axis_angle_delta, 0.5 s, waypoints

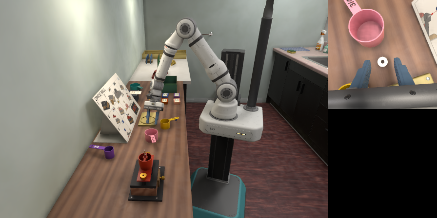R 230 -394 61, 52 4 -85, 8 -100 0, 42. Base. Camera 1231 90 704, -83 -33 -45, -36 93 -2

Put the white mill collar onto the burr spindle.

position: 1.0 0.1 -3.5
base: 0.0 0.0 0.0
